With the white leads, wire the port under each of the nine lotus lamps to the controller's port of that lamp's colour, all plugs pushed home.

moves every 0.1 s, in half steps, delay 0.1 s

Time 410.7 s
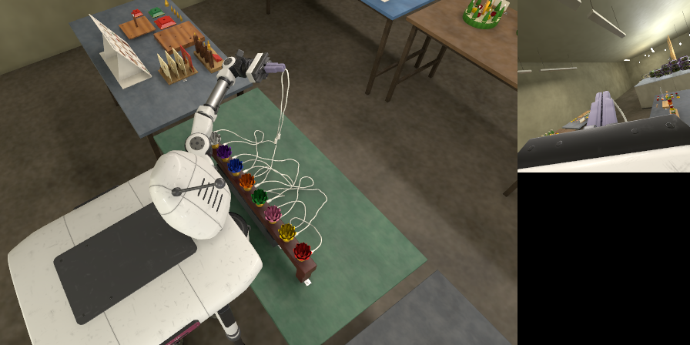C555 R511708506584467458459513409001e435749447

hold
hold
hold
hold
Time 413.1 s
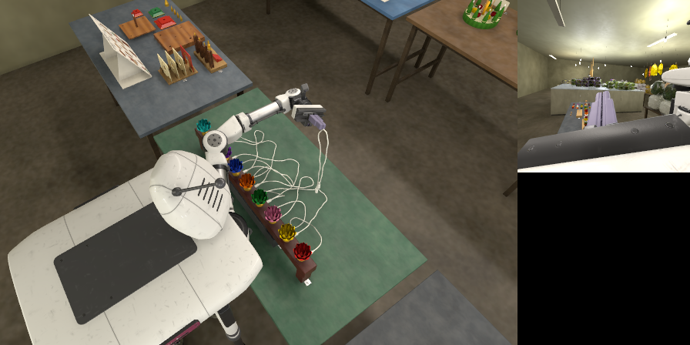C555 R544728449534472410408471474000e450750452

R549532408508512507500e530488501
R549534408509512505500e532490500
R550532407510510503500e541488500
R551532409511510501500e547490499
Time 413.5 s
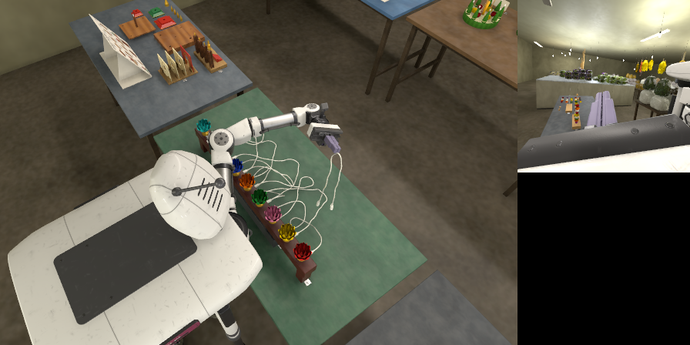C555 R555735429526478406408466482000e456748452

R551532409512510500500e551492499
R551532409513510498500e554496498
R549532408510508499500e557500497
R551532409505504498500e553502495
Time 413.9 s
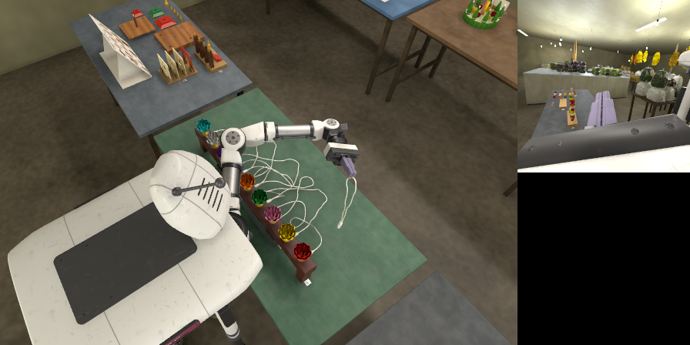C555 R567742409519486403406468487000e468747452

R551532409500502500500e550508496
R550530411496498503500e549518498
R546526418494496503500e542522498
R540524429491494504500e538524498
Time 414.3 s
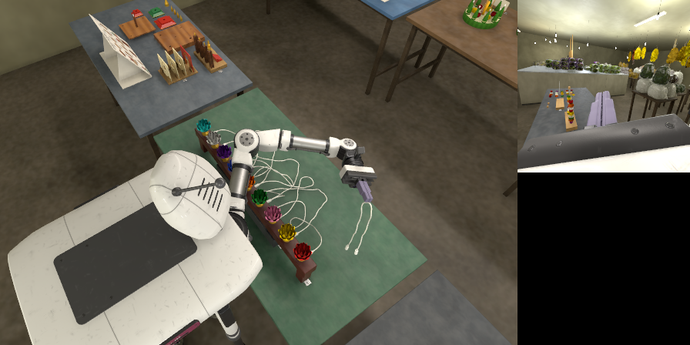C555 R578749390516487402406468488000e479749451

R533520441489492503500e531524499
R526514453491494504500
R519510467494496503500
R512506479496496503500
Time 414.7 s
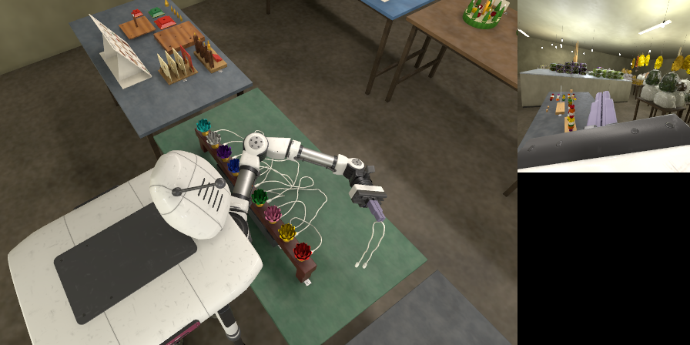C555 R586754376521481404407465487000e487754451

R505502491
R501500498
hold
hold
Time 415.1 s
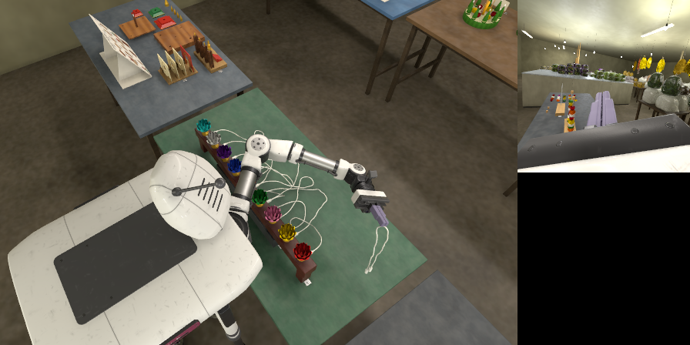C555 R587755373523480405408463486000e488756451

hold
R500500500498500499500
hold
hold
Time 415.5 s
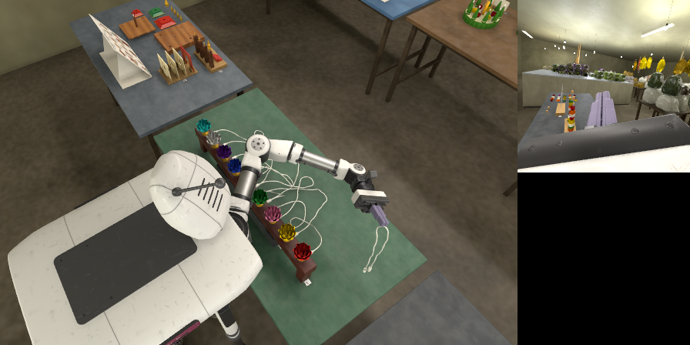C555 R588755373523479405408464486000e488756451

hold
hold
hold
hold
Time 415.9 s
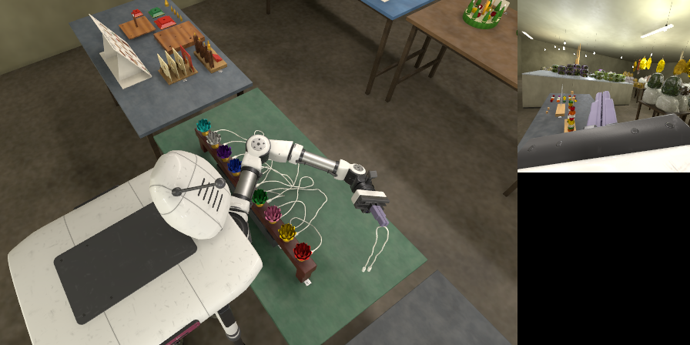C555 R588755373522479405408464486000e488756451

hold
hold
hold
hold
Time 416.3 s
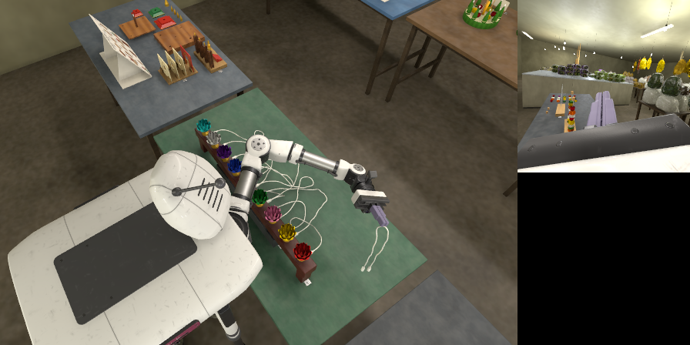C555 R588755373522479405408464486000e488756451

hold
hold
hold
hold
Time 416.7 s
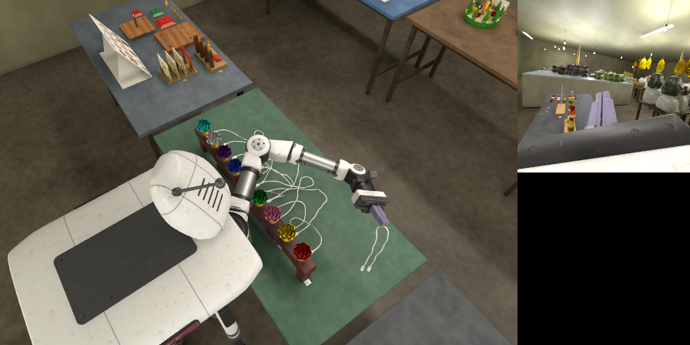C555 R588755373522479405408464486000e488756451

hold
hold
hold
hold
